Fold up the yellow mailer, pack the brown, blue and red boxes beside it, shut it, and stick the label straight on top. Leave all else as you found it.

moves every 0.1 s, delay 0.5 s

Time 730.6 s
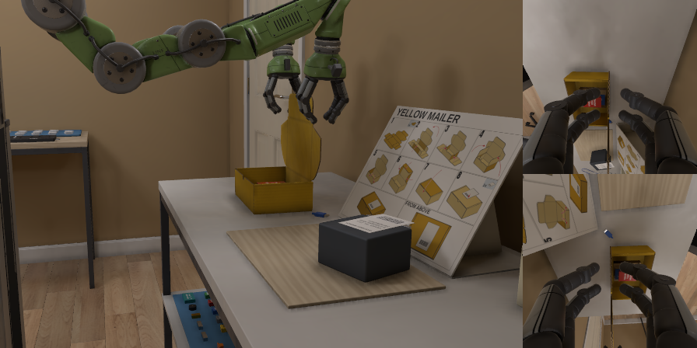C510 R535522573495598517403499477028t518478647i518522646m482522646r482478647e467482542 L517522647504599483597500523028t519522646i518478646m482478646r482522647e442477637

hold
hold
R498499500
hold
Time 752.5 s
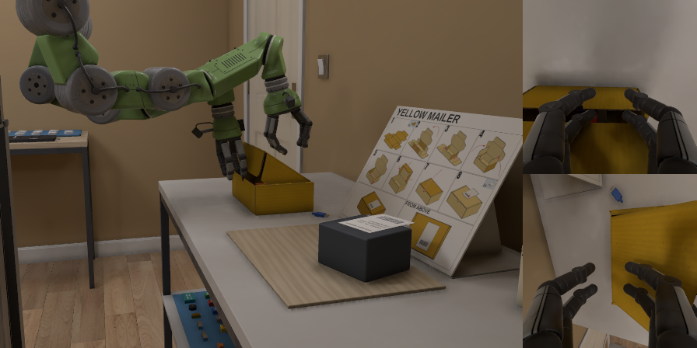C510 R521545605525596507408526472041t518472647i518529647m482528647r482472647e445507556 L483562610516599505471500596040t518528646i518472647m482471646r482528646e398518615

R498518499i500501500 Lm500501499
Rm500502501
Ri500503501m500503501
Ri500504501m500504501
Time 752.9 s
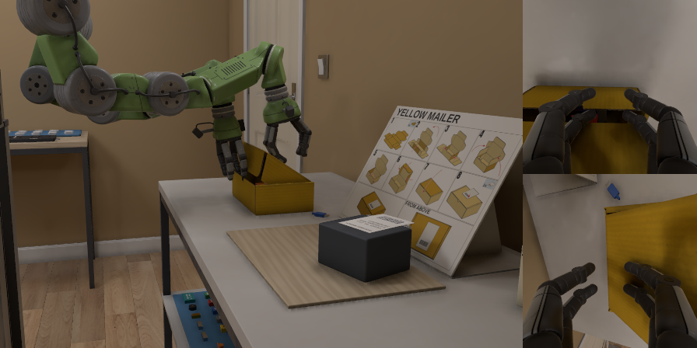C510 R521551605525597507407526472040t518472647i518527647m482527646r482472647e445509556 L483562610516599505472500596040t518528646i518472647m482471647r482528647e398518615

Ri500505502m500505502
Ri500506502m500506502 L499497500
L497494499
Ri500506502m500507502 L493490497
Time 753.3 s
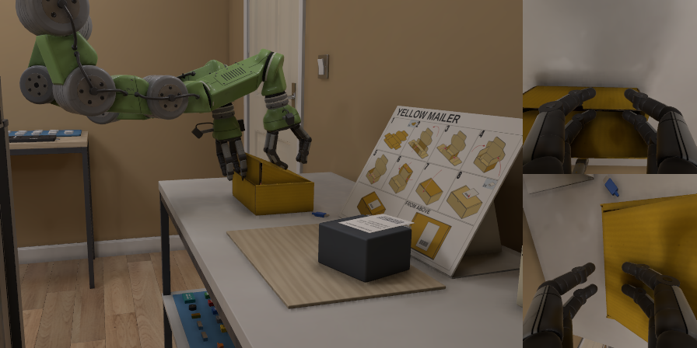C510 R521554605524597507407526472037t518472647i518525646m482525646r482472647e445510556 L483562610516599505471500596040t518528646i518472647m482472647r482528647e398518615

Ri500506502 L489487495r500500499
R498506498i500507501m500507501 L483486493m500501500e487499500
R497508498e499503499 L477485492e484504500
R497510498e498506498 L478488493
R497510498 L487493496
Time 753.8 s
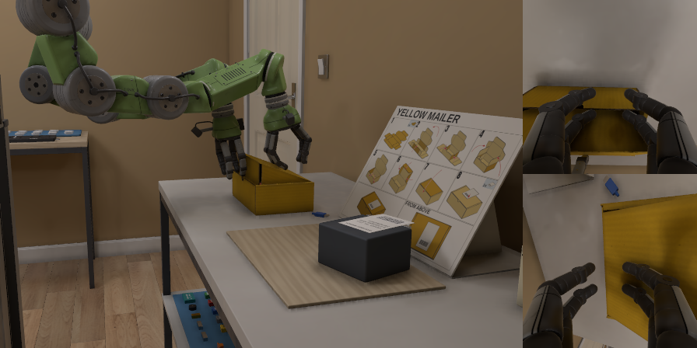C510 R521554605524597507407526472038t518472647i518526646m482526646r482472647e445510556 L482561610516599505471500596040t518528646i518472647m482472647r482528647e397518615

R497510498
R497510498 Lm500499500r500500501
R497509498 L500500500
hold
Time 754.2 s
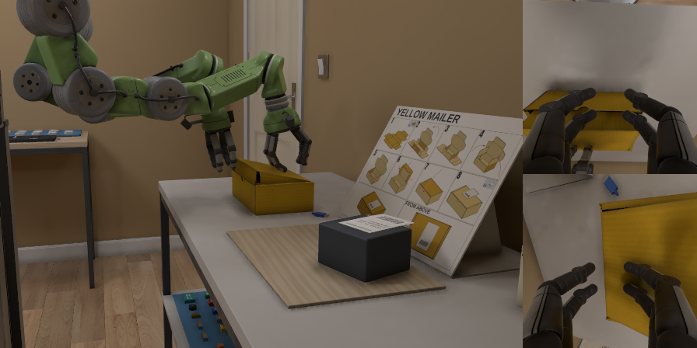C510 R521556605524597507407526472040t518472647i518528647m482528647r482472647e444511556 L474555607517598505471500596040t518528646i518472647m482472646r482528646e391518615

hold
hold
R497492498t500505500i500497501m500497501r500506500 L498489504t500495500i500506500m500505500r500494500e502501501
R496480495500501499500i500496501m500496501 L497479510t500489500i500511500m500511500r500488500e503498502
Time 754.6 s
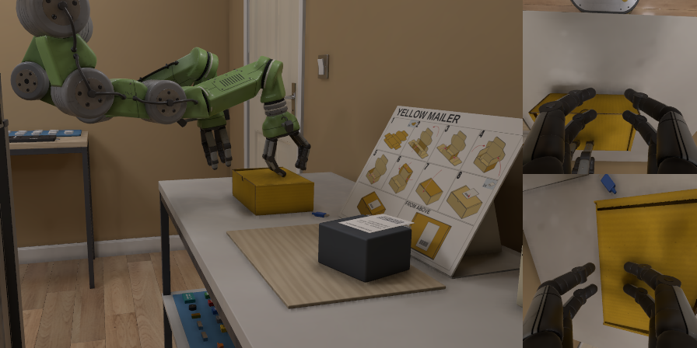C510 R520559605525597507407526472040t518472647i518528646m482528646r482472647e444513555 L473555607516599505471500596040t518528646i518472647m482472646r482528647e391518615

R500475486499504495500t500505500i500495500m500495500r500506500 L500478514500506500500t500488500i500512500m500512500r500487500e507496503
R504481474497509491500t500504500i500494500m500494500 L504485515501513501500t500489500i500512500m500512500r500489500
R510491462495514488500t500508497i500488496m500488496r500512496 L509492515502519502500t500495500i500505500m500505500
R515495454495517485500t500501500i500497500m500497500r500501500 L514495516502523503500t500497500i500505500m500505500
R517499451494518483500 L516497517502525503500t500493497i500510496m500510496r500488495
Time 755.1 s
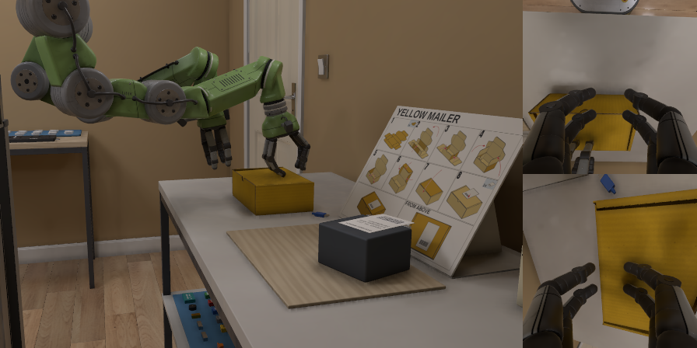C510 R520557604524597507407525472038t518474647i518528647m482528647r482475647e443512555 L473552608517598505471500596035t518525646i518474647m482474646r482525647e391518615

R517499450493519482500 L515497517501526503500t500499500i500502500m500502500r500499500
R517499450493519482500 L514497517501526502500r500501500
R517499450493519482500i500501500m500501500 L514497517502525502500m500497502e520492507
R517499450493519482500r500499500 L515497516502525502500e519488506
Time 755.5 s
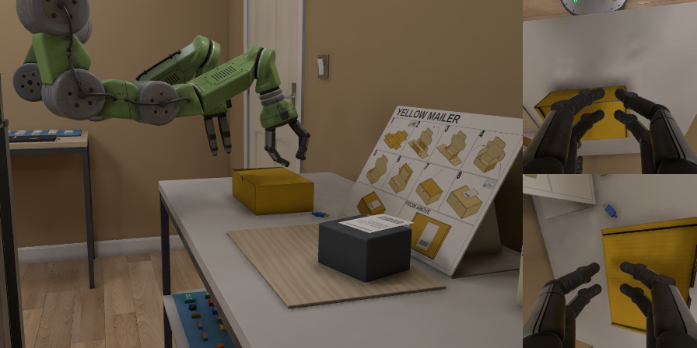C510 R523550593538593499409537484021t518482645i518518645m482518646r482483645e438516550 L475547615515599503491498600011t518513647i518486647m482485647r482513647e397516617

R517499450494519482500 L514497516502525502500e519486507
R517500451494519482500 L514497517502525502500e518488507
R518500451493519482500 L515496517502526502500e518487508
R518499451493519482500 L515496517502526502500e519487508
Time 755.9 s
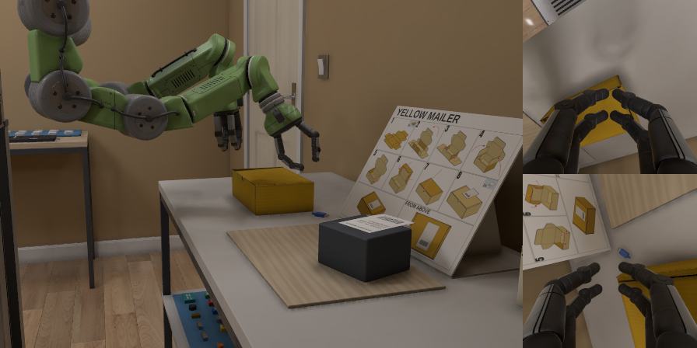C510 R531550572556580479418558503026t518479647i518521647m482520647r482480647e433523544 L482546622512599499527497596006t518512646i518489646m482489646r482510646e405514619

R518499450493519482500e505505498 L515497517502525502500e520489508
R518499450493519482500 L514497516502525502500
R519498450494519482500 L514496516501526502500
R519500450494519482500 L514497517501526502500e521490508
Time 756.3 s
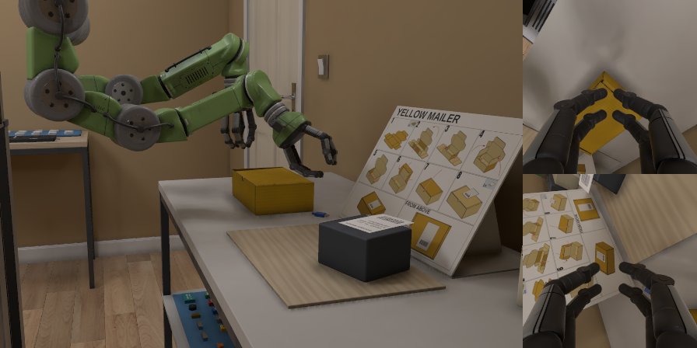C510 R538549551565563457437576517026t518479647i518521647m482521647r482479647e432527541 L488545629507600499559497580008t518512646i518488647m482488647r482512646e413508622

R518499454494518483500 L513497516502523502500
R511499470496511489500 L508498509502515501500
R504498488498504495500 L502498503
L498499500
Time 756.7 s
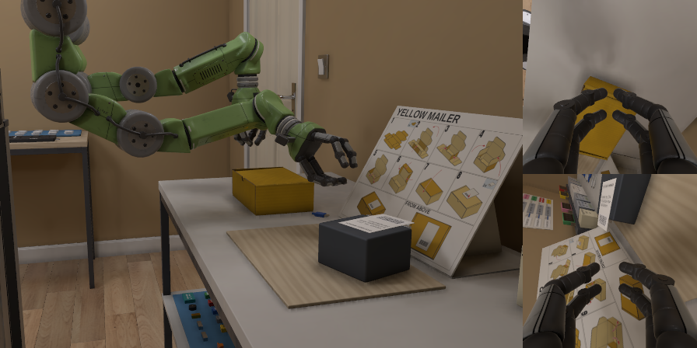C510 R546548530563542435463590522026t518479647i518521647m482521647r482479647e437528539 L495544635503600499584498554008t518512646i518488647m482488647r482512646e421504625

L497498500500500499500
hold
R501502499e504491501
R505512494e508491500
